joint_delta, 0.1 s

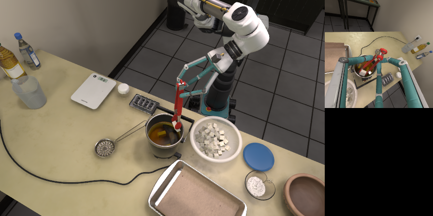R joints 143 18 -117 58 -100 105 -9, 701 -280 404, 37 -67 -65, -87 -49 0, 11, tips 0 -26 198, 4 2 198, -4 3 200. Torso joints 279. Base. Camera 1233 -253 1040, -57 -9 -82, -20 98 3

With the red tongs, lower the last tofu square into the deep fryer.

R507490497517518507525509t500516495i481488490m522487489 T502 B500500500
